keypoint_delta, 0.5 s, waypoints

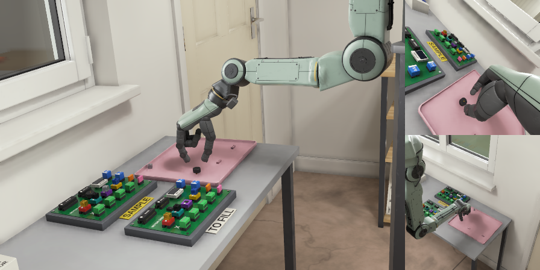R -64 522 1368, -4 100 0, -99 -4 10, 16, tips 19 32 149, 20 81 150, 8 52 89, -13 48 80. Camera 576, -3 32 95, 100 9 0

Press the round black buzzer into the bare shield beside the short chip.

R500525492496501501505501500t500503500i500495500m500500500r500500500
